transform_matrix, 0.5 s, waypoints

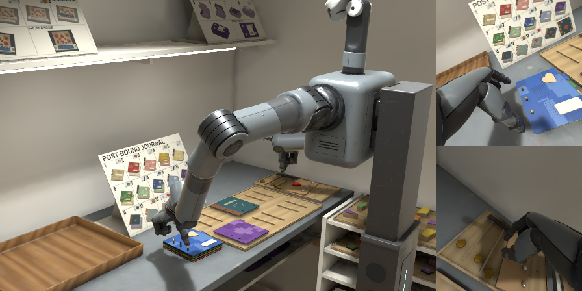R 508 -502 87, 4 0 -100, 2 -100 0, 7, tips 17 30 123, 25 63 125, 6 43 74, -13 40 67. L 467 303 74, -3 -26 -96, -100 4 2, 64, tips 16 9 123, 28 -100 125, 6 -44 75, -13 -40 66. Base. Camera -516 1480 806, 55 -79 -27, -82 -58 3
right matrix: 0.999 0.022 0.042 0.508 0.022 -1.000 -0.003 -0.502 0.042 0.004 -0.999 0.087; gripper: 0.007; thumb: 0.017 0.030 0.123; index: 0.025 0.063 0.125; middle: 0.006 0.043 0.074; ring: -0.013 0.040 0.067
left matrix: -0.037 -0.999 -0.032 0.467 -0.964 0.044 -0.264 0.303 0.265 0.021 -0.964 0.074; gripper: 0.064; thumb: 0.016 0.009 0.123; index: 0.028 -0.100 0.125; middle: 0.006 -0.044 0.075; ring: -0.013 -0.040 0.066
base: 0.000 0.000 0.000

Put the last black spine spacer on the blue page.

right matrix: 0.982 -0.188 0.014 0.519 -0.187 -0.981 -0.044 -0.607 0.021 0.041 -0.999 0.075; thumb: 0.017 0.029 0.123; index: 0.025 0.062 0.125
left matrix: -0.037 -0.999 -0.033 0.467 -0.964 0.044 -0.264 0.303 0.265 0.022 -0.964 0.074; thumb: 0.017 0.009 0.123; index: 0.029 -0.102 0.125
